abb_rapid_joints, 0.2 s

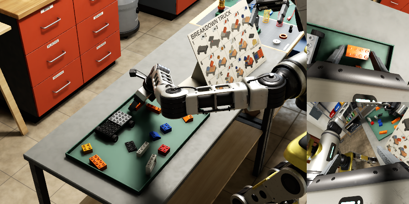R joints 69 39 -35 108 -48 89 -11, 325 -66 1171, -39 79 -48, 89 20 -40, 110. L joints 84 62 -102 95 -123 57 65, 546 375 863, 48 17 -86, 33 -94 0, 78. Torso joints 390. Base. Camera -611 1185 1989, 62 -48 -62, -61 -79 -1
T_ROB_R: MoveAbsJ [69.4,38.8,-35.4,107.7,-47.7,89.1,-10.5], vmax, fine, tool0;
T_ROB_R: g_MoveTo 110.0;
T_ROB_L: MoveAbsJ [84.5,62.3,-101.7,95.1,-123.1,57.4,65.5], vmax, fine, tool0;
T_ROB_L: g_MoveTo 77.8;
Set_torso [389.7];
Set_base [0.0,0.0,0.0];

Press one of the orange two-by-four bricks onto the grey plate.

T_ROB_L: g_MoveTo 49.8;
Set_base [-0.2,0.0,0.0];
